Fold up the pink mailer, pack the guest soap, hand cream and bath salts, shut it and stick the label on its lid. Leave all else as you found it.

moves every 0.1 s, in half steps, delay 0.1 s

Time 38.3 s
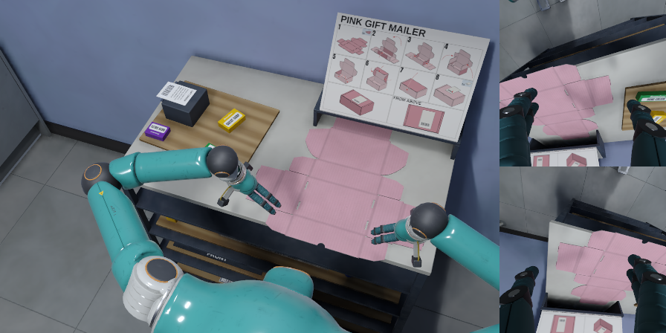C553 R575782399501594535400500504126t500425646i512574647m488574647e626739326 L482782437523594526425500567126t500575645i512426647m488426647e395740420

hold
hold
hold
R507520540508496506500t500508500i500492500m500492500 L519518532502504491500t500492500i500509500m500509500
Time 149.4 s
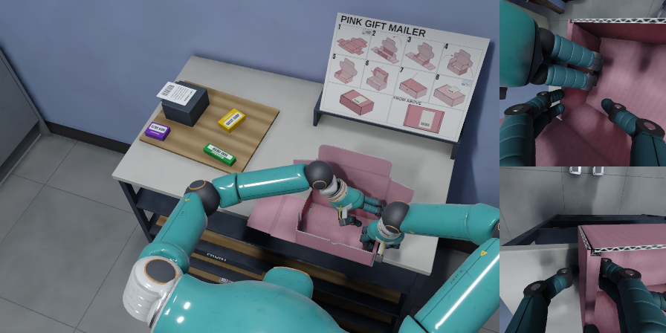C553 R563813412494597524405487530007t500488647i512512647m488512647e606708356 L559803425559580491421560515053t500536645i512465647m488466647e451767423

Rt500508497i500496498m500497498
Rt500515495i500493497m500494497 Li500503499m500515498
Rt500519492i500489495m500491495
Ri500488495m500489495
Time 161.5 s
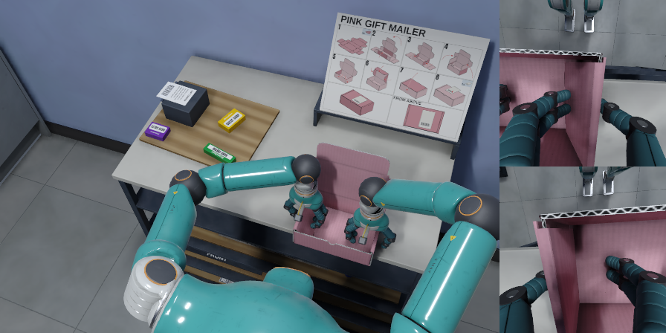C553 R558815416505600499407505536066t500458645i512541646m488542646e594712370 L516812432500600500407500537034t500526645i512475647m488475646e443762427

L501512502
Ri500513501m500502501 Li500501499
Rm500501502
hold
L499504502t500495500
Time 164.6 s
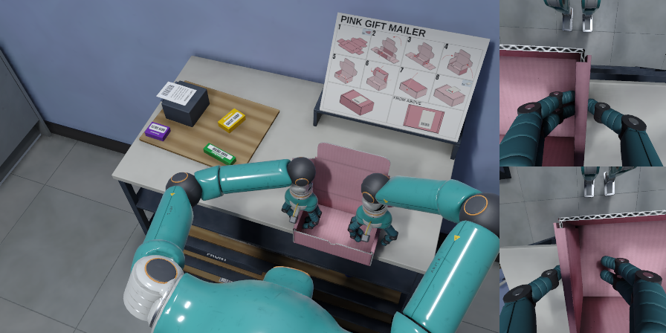C553 R560809415504600499407504537050t500467646i512534647m488533647e597708366 L513814434500600500407500537011t500512643i512484645m488484644e439763426

R513480496i500499500 Lt500504501
Lt500504502i500498501m500498502
Lt500504502m500497502
Lt500504502i500497501
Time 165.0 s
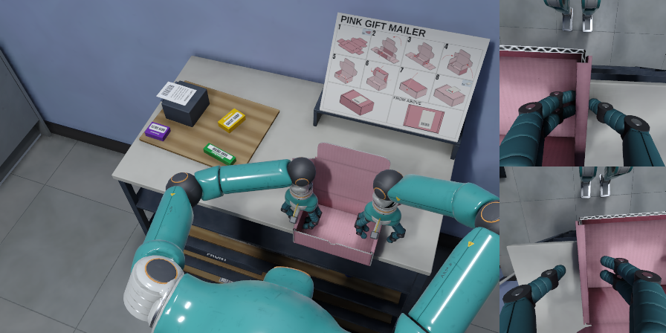C553 R562805414501600500407501536050t500466646i512533647m488533647e600707363 L513814434500600500407500537017t500517644i512483646m488483645e440763426

R502502499501500502500 Lm500498501
hold
Lt500501500
hold
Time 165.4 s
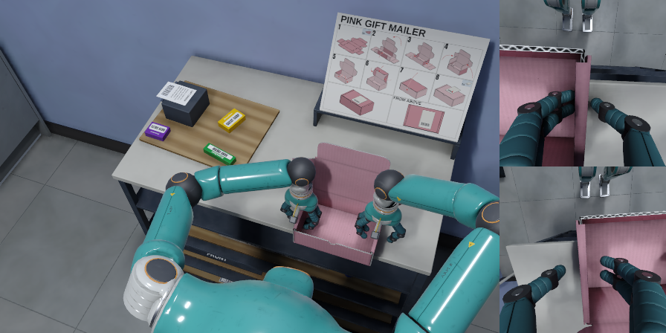C553 R562805414500600500407500536050t500466646i512533647m488533647e600707362 L513815434500600500407500537023t500521646i512481647m488481647e440763426

hold
L499504498
hold
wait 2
Rt500505500i500495500m500495500 L500456500t500501500i500498500m500498500
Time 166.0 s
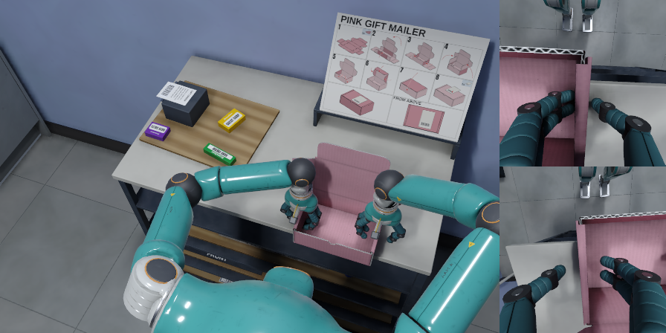C553 R562805414500600500407500536050t500466646i512533647m488533647e600707362 L513815433500600500407500537023t500521646i512481647m488481647e439763426

L497412503
Rt500505500i500495500m500495500 L486404508t500501500e487428520
Rt500505500i500495500m500495500 L474424509e476432517
Rt500505500i500495500m500495500 L479464508
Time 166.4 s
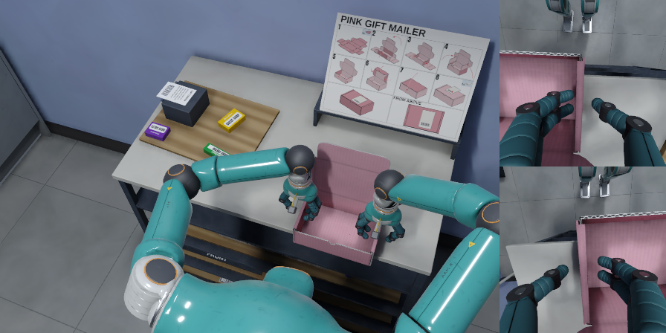C553 R562805414500600500407500536040t500471646i512529647m488529647e600707362 L511798434500600500407500537026t500522646i512479647m488479647e437750430

Rt500505500i500495500m500495500 L490506503
Rt500505500i500495500m500495500 L498524501
R500500500t500505500i500495500m500495500 L500522500
Rt500505500i500495500m500495500 L498522501
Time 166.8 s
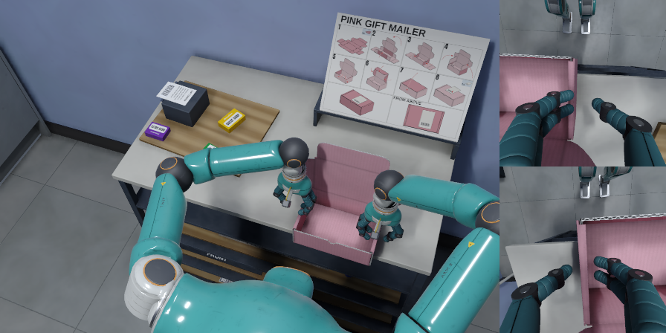C553 R562805414500600500407500536028t500477646i512523647m488523647e600707362 L509797435501600500407501537025t500522646i512480646m488480646e436751430

Rt500505500i500495500m500495500
Rt500505500i500495500m500495500 Li500497502m500497502
Rt500505500i500495500m500495500 Lm500496503
Rt500505500i500495500m500495500 Li500496503m500495503
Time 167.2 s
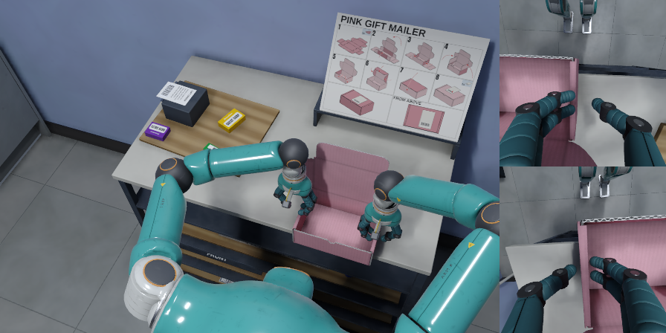C553 R562806414500600500407500536016t500484646i512517647m488517647e600707363 L510797435502600500407501537023t500522646i512481645m488482645e435751430

Rt500505500i500495500m500494500 Li500495503m500494503
Rt500505500i500497500m500499500 Li500495503
Rt500505500i500500499 Li500495503m500494503
Rt500501500i500498499m500497499 Li500495503m500494503
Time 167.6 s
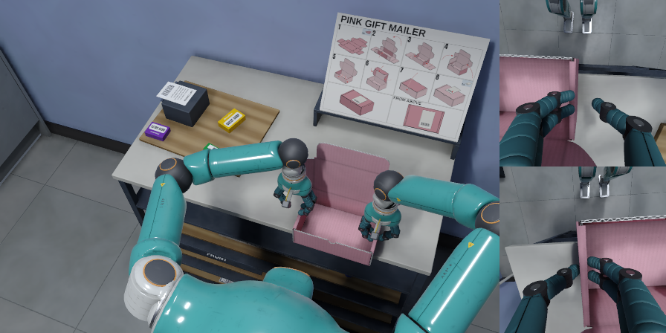C553 R562805414500600500407500536008t500489646i512514647m488514647e600707363 L510797435502600500407502537024t500522646i512480646m488481646e435751430

Rt500508495i500490496m500489496 L495506504t500508500i500485503m500484503
Rt500517491i500483494m500482493 L491484505t500517500i500474502m500473502e497482505
Rt500523487i500479491m500479490 L489464505t500524500i500468500m500463499e491458507
Ri500482492m500481491 L486448508502498501500t500526499i500472497m500471497e489448505
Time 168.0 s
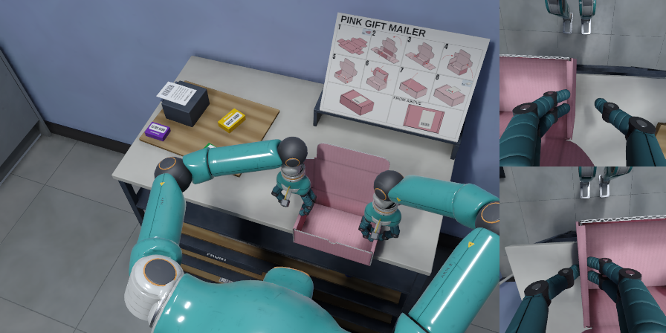C553 R562806414500600500407500536004t500490645i512511646m488512647e600707363 L508795435500600499407501537053t500533646i512463649m488462649e434747431

L488458508t500522500i500483498m500484498
L492484502i500492499m500495499
R498504507 L481494514502494501500i500498500
R495502518 L455488533508482500500
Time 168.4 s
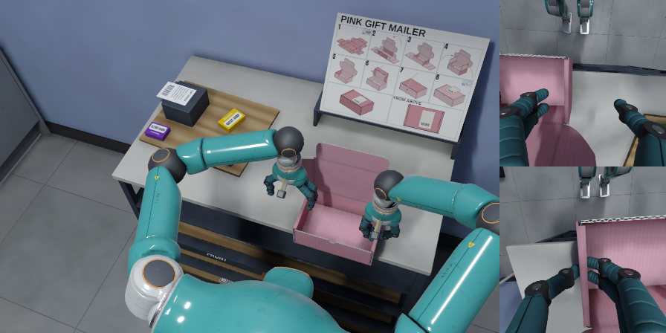C553 R562805414500600500407500536003t500491645i512511646m488511647e600707363 L506788437500600501406500535099t500558646i512442647m488441646e432742431

R489500528 L434486548512476499500
R486500537 L425488552514474498500
R487502543 L426492554514474498500
R488502547 L428494554512474499500
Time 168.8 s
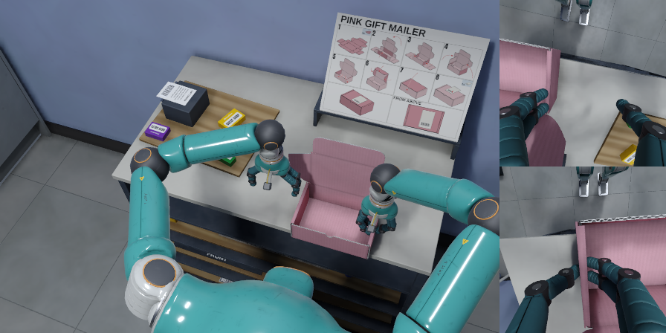C553 R560805421500600500407500536003t500491645i512511646m488511647e596710368 L491785447500599510402498518100t500559646i512442647m488442646e417739429

R486500547 L428494554512472499500
R486500546 L428492554514472498500
R485502544 L428492554514474498500
R486500546 L427494552513474501500
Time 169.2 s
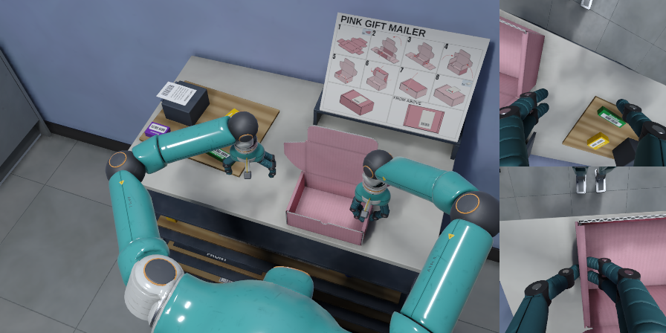C553 R557805431499600500407500536003t500491645i512511646m488511647e590714373 L475783459499598520400499497100t500559646i512442647m488442646e404737425

R491500536 L443496541511480501500
R496502516 L474498520
L497498503502498499500
hold
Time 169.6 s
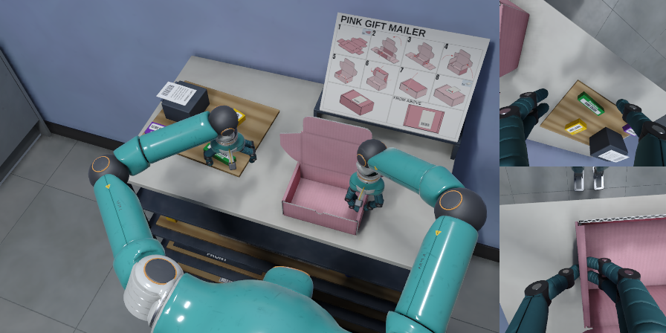C553 R555805437499600500407500536003t500491645i512511646m488511647e586716376 L465782466496597526401500486100t500559646i512442647m488442646e400736423

hold
L500502500
hold
R501498502
hold
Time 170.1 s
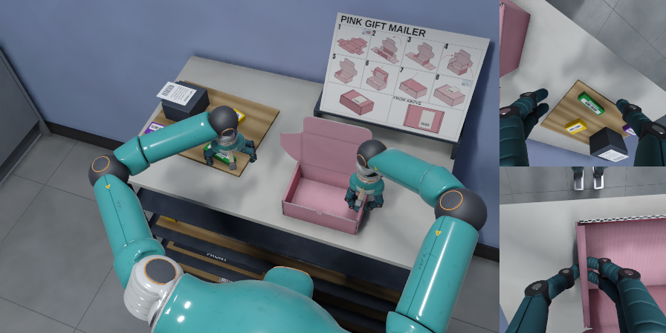C553 R555805437500600500407500536003t500491645i512511646m488511647e586716376 L466782466496597526401500485100t500559646i512442647m488442646e400736423

hold
R500500500499500498500
hold
hold
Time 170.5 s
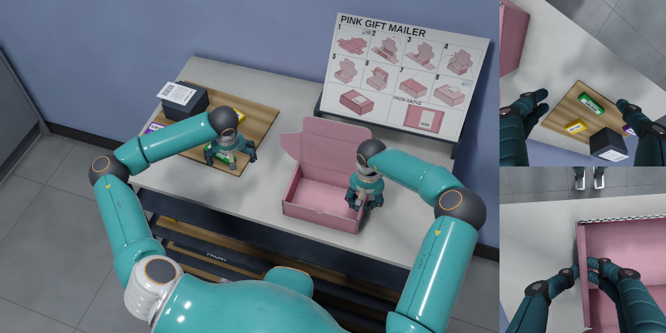C553 R555805437500600500407500536003t500491645i512511646m488511647e586716376 L466782466496597526401500485100t500559646i512442647m488442646e400736423

B501503498
B501508495
B502515491
B504521488
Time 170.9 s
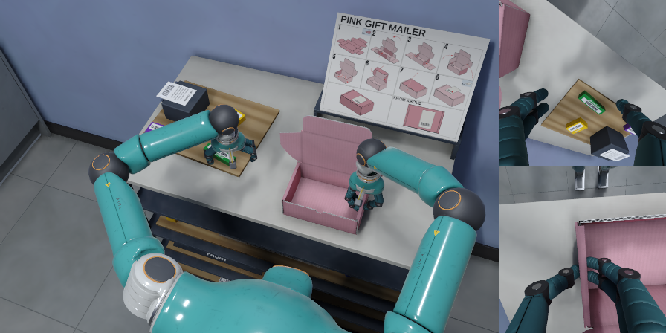C553 R554805438500600500407500538003t500491645i512511646m488511647e584716376 L465782468496597526401500487100t500559646i512442647m488442646e399736426

B505526485
B505529482
B506532480
B506534480
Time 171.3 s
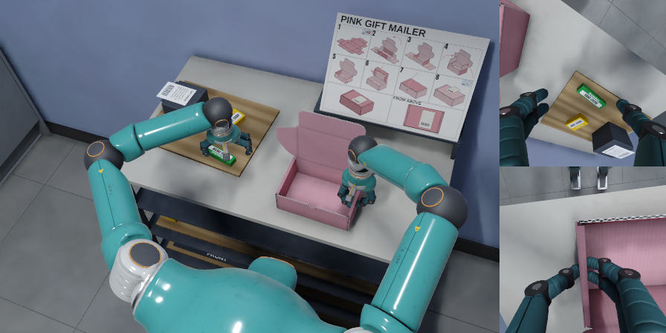C553 R549805441500600500410500543003t500491645i512511646m488511647e576716378 L462782476498597526400500492100t500559646i512442647m488442646e393736437

B506534480
B506534480
B506532480
B505530482
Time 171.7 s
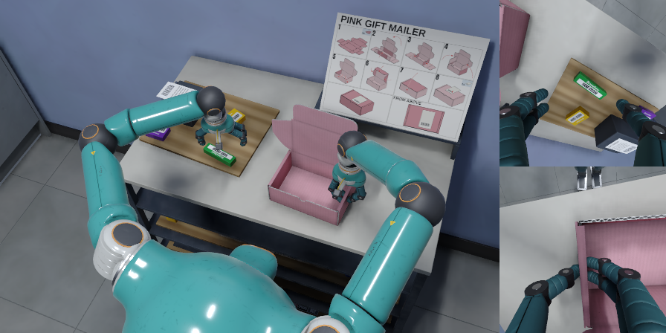C553 R543805446500600500412500548003t500491645i512511646m488511647e566716381 L458782486500597526400500498100t500559646i512442647m488442646e388736451

B505526484
B504521487
B503515490
B501509494
